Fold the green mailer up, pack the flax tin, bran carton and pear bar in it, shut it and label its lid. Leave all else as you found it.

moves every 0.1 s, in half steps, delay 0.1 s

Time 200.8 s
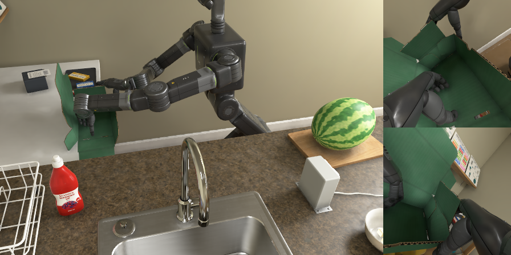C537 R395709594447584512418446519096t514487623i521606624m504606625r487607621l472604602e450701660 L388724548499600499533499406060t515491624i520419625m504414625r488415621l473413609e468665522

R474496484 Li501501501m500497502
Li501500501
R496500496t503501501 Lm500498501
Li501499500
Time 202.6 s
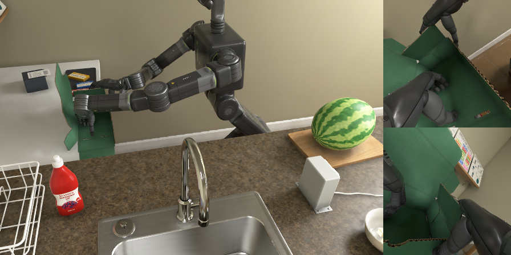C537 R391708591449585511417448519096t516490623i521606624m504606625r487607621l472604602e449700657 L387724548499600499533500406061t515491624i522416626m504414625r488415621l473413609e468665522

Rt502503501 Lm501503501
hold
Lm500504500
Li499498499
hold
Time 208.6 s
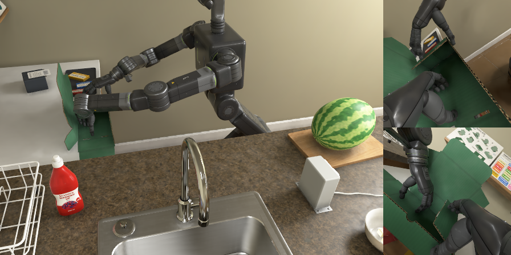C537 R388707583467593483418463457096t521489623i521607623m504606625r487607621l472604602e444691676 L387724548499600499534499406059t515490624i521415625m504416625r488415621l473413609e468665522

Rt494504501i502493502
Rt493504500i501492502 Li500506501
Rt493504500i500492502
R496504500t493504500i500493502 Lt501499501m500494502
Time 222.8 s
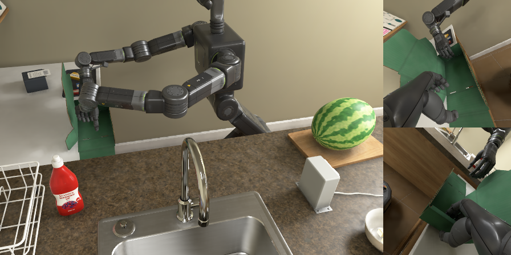C537 R381718590500600500528499404029t515525625i521569625m503569625r487570622l472572610e436672653 L400699523500600500554500416061t516491624i521416625m504415625r488415621l473413609e487653496

L502498502
hold
R505498506 L504500502
L506500501
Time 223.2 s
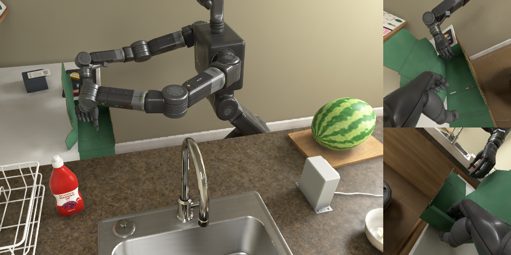C537 R381718590500600499528499404029t515525625i521569625m503569625r487570622l472572610e436672653 L400699523500600500554500416061t516491624i521416625m504415625r488415621l473413609e487653496

R505498506
hold
hold
hold
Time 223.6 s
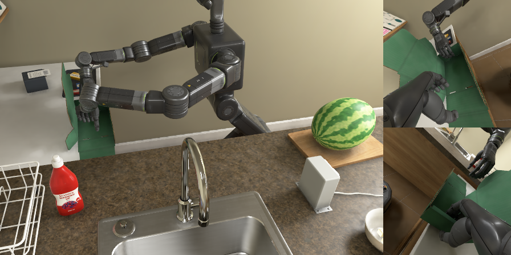C537 R381718591500600499528499404029t515525625i521569625m503569625r487570622l472572610e436673654 L400699523500600500554500416061t516491624i521416625m504415625r488415621l473413609e487653495

Rt500505500i500496500m501495500r500495500l500495500
hold
Rt500505500i500496500m500495500r500495500l500495500
Rt500505500i500495500m500495500r500495500l500494500
Rt500504500m500495500r500495500l500494500
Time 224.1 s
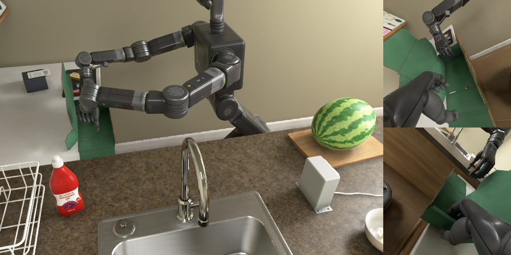C537 R381718591500600499528499404019t515530625i521565625m504564625r487564622l472567610e436673654 L400699523500600500554500416061t516491624i521416625m504415625r488415621l473413609e487653495

Rt500505500i500495500m500495500r500494500l500494500
Rt500505500i500495500m500495500r500494500l500494500
Rt500505500i500495500m500495500r500494500l500494500
Rt499500500i500495500m500495500r500494500l500494500
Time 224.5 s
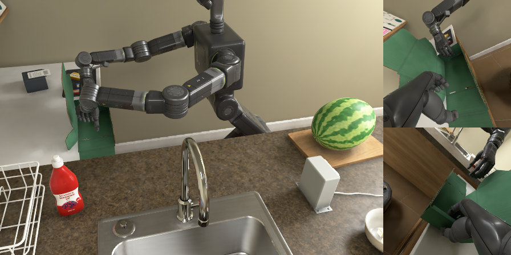C537 R381718591500600499528499404008t515535625i521559625m504558626r487558622l472559610e436673654 L400699523500600500554500416061t516491624i521416625m504415625r488415621l473413609e487653495

Ri500495500m500500499r501500499l500495500
R502500504t500500499i500494500m500501499
Rt501511497i500497499m500497499r501498499
Rt502526491i499490495m500492498r500498499l501498499
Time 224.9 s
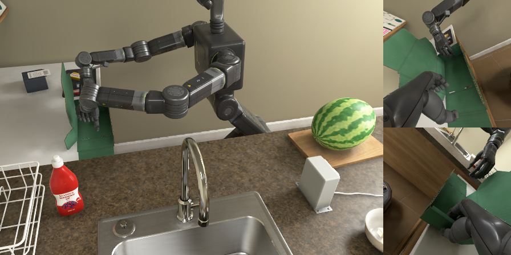C537 R381717591500600499528499404008t515532625i521554626m504557625r488556621l472554610e436673654 L400699523500600500554500416061t516491624i521416625m504415625r488415621l473413609e487653495

Rt504538482i499483491m501489495r500496499l501497499
Rt505540479i498480489m501489494r500496498
Ri496479489
R501498510t502539479i492480490m500490495
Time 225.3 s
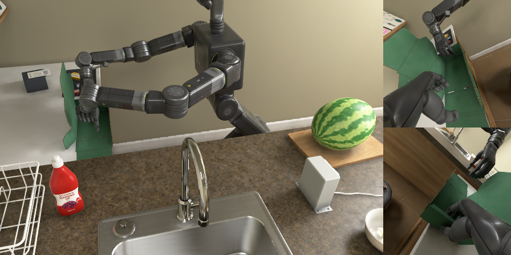C537 R381718591500600500528500404003t517536625i525554625m505554625r488554621l473553609e436673654 L400699523500600500554500416061t516491624i521416625m504415625r488415621l473413609e487653495

R498498524500502500500m500489495l500498499
R496498539i498477489
R495498549500502500500
R495498555500502500500
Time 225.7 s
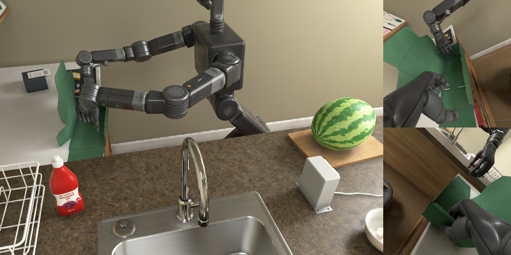C537 R380718596500600500528500404003t517537624i522556626m504554625r488553620l473551609e436674657 L400699523500600500554500416061t516491624i521416625m504415625r488415621l473413609e487653495

R494498559500504500500
R492498561500504500500t502537481m501488494l501499500
R492498561500504500500
R494498559
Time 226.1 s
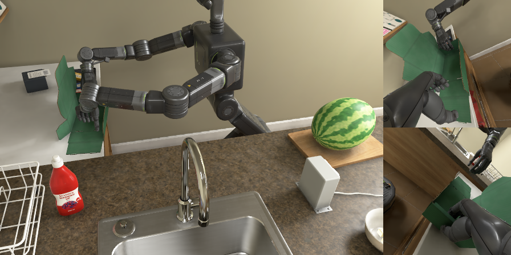C537 R379718607500600499525499403003t517537624i522556626m504554625r488553620l473551609e436676665 L400699523500600500554500416061t516491624i521416625m504415625r488415621l473413609e487653495

R493498555500502500500e499496534
R495498549500502500500 Le496492502
R496498539
R498498526500502500500
